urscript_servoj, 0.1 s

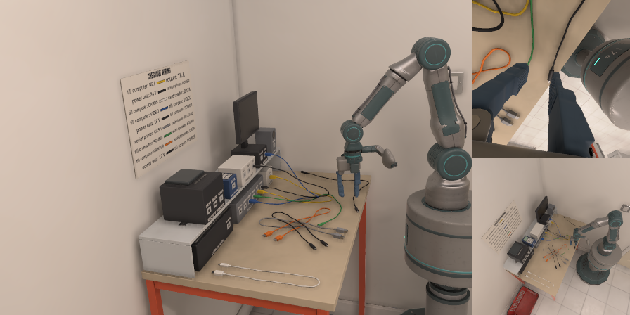R joints -24 7 134 1 42 -89, 346 143 890, -5 -1 -100, -93 -37 5, 40. Torso joints 79. Base. Camera -34 1744 1594, 46 -83 -31, -88 -46 -8
servoj([-0.4165, 0.1217, 2.3320, 0.0160, 0.7332, -1.5448])
rq_move(141)
set_torso([0.079])
set_base([0.000, 0.000, 0.0000])

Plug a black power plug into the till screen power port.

servoj([-0.4283, 0.1359, 2.3709, 0.0059, 0.6886, -1.5777])
set_base([0.000, 0.000, -0.0001])
